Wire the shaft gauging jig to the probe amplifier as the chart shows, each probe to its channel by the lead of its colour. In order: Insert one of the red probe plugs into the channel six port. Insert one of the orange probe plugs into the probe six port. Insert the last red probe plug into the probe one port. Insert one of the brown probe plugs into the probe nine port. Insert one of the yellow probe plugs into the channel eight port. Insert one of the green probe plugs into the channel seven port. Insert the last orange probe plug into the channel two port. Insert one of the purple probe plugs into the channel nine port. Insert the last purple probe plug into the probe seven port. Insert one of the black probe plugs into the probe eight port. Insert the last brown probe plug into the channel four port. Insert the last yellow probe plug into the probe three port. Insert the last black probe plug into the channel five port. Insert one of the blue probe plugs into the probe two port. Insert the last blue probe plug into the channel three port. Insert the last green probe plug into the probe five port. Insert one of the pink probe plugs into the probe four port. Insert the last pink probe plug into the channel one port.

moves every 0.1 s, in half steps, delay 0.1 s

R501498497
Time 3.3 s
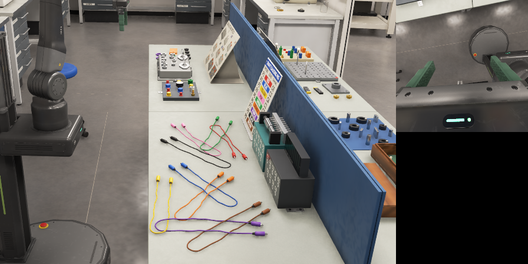C525 R424640829500600500501500400110e367573756

B502498500
R499500498 B506491500
B511482500
B517473501
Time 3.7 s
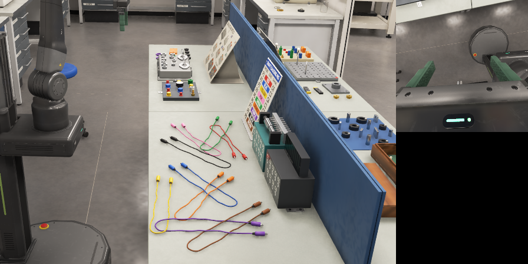C525 R425641827500600499501499400110e368573755

R503498493 B522465501
B527457501
B530451500
B533447501
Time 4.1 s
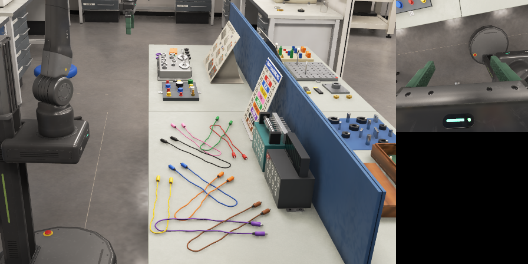C525 R435640811500600500501500400110e377573741

B535444501
B537442501
B537442501
B537443501
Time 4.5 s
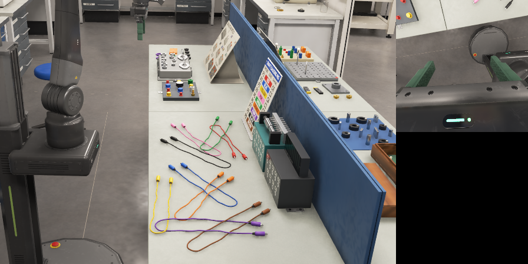C525 R450640787500600500501500400110e392573718

B535445501
B532449501
B528454500
B524461500
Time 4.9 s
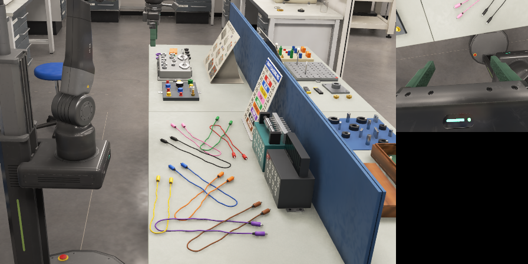C525 R465640765500600500502500400110e407573695

B520469501
B515477501
B509485500
hold
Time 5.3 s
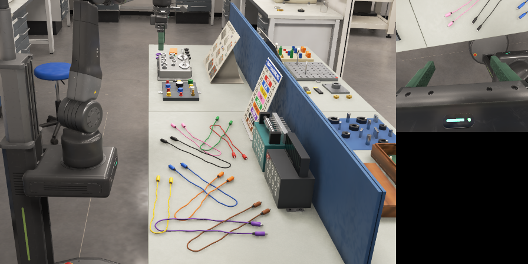C525 R473640754500600500502500400110e416573681

hold
hold
hold
hold
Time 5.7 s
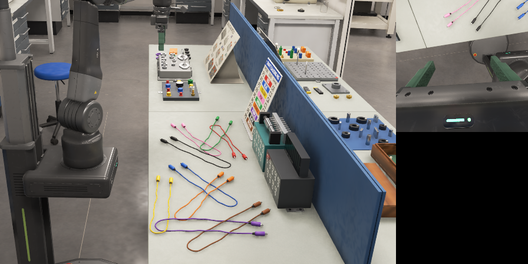C525 R473640753500600500502500400110e417573680

R510510482502500499497
R522524467501498497490
R537540446501498494500
R549554435500498493483
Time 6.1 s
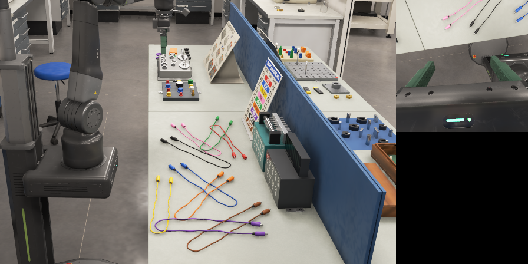C525 R476644748501600500503500400110e417573678

R556562423500498493500
R558564419500496493490
R560564418499496491500
R560566418499498491492
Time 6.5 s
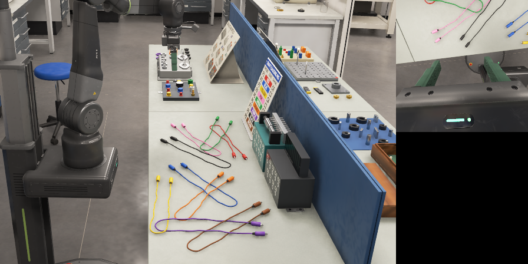C525 R487656735505600501504501400085e417573674

R560566418501498490500
R560566418501496490493
R560566418499496491500
R560566418499498491493
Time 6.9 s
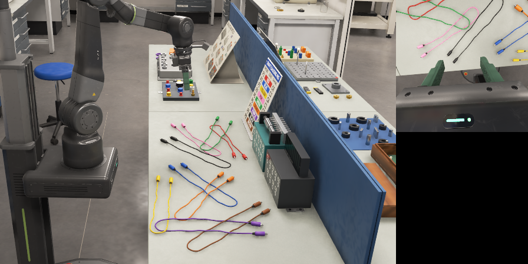C525 R501672716512599502507501400070e421573674

R558564422499498491500
R554558427499498491497
R543546443500498493500
R530532461
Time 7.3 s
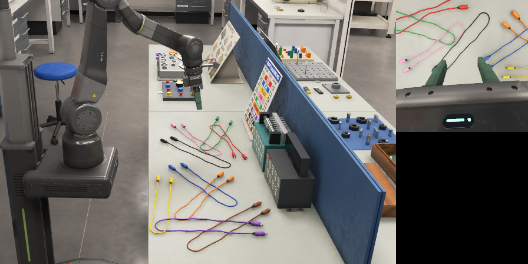C525 R513685700517598502509500400060e429575675

R515516479
R505504492499500498500
hold
hold
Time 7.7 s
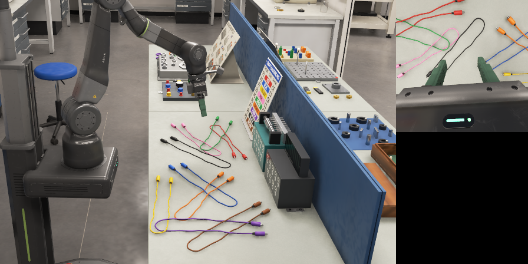C525 R516688696518598502509501400060e434576675

hold
hold
R497498499
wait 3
R512512500500516500497
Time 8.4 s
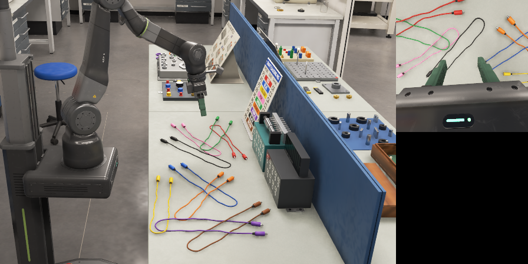C525 R516688696519598502509500400060e433575675

R524526501499534498490
R543546504499556498500
R555558506502574499492
R564568508502586499500
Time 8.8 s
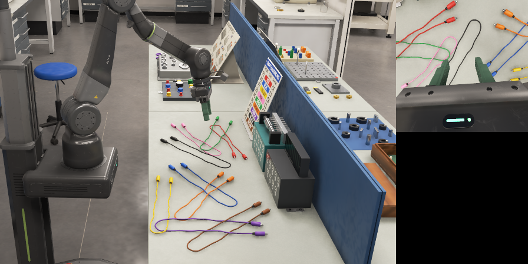C525 R523695697519598496479500402043e440578679

R565572507499592498493
R564572508499594498500
R564572508501592497493
R562568509501588497500
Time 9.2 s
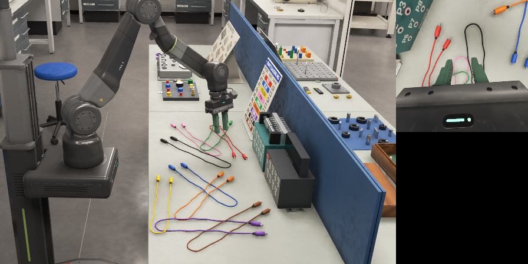C525 R535708699513598486428499431036e460590690

R555564509502584499497
R542550507502566499500
R530534503499546498500
R514516501499524498500
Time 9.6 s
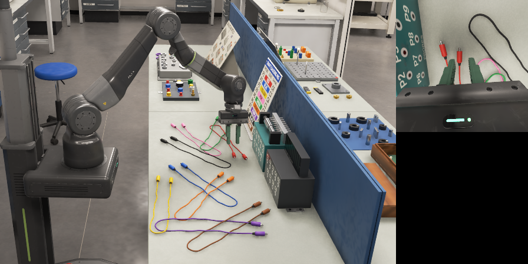C525 R548723701503598480401500486026e477604696

hold
hold
hold
hold
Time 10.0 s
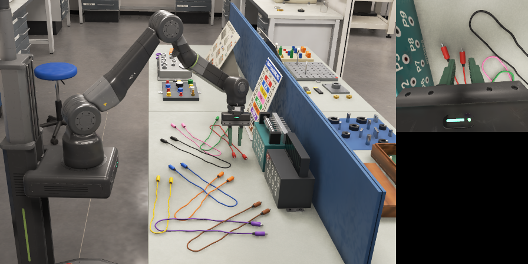C525 R549724701502598480400500493026e479607697

hold
R497504499
R497512499
R497524499
R499532498503500501500
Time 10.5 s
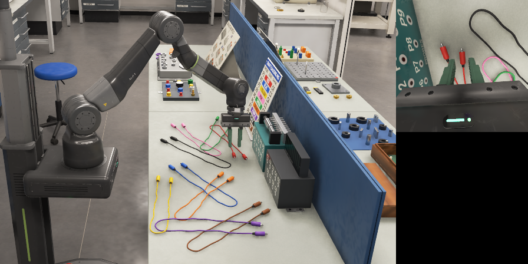C525 R549726701502598480400500493026e480608697

R499536498
R498532497
R496526498
R497518499
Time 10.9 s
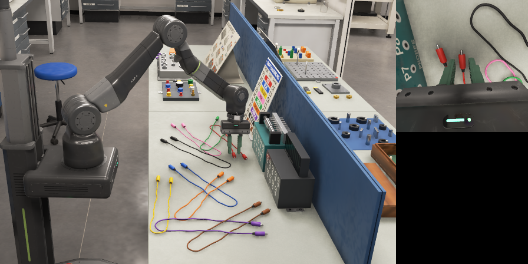C525 R549734701501598481400500493026e483611698

hold
hold
R499498498502500499474
hold
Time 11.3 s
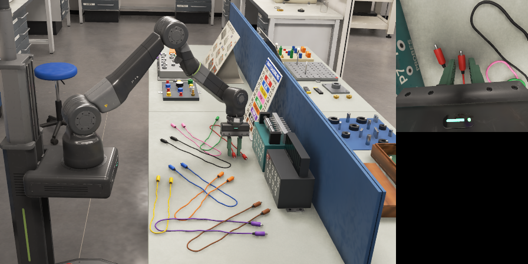C525 R549735701501598481400500493026e484613699

R498498497500500500500
hold
R497498499
hold
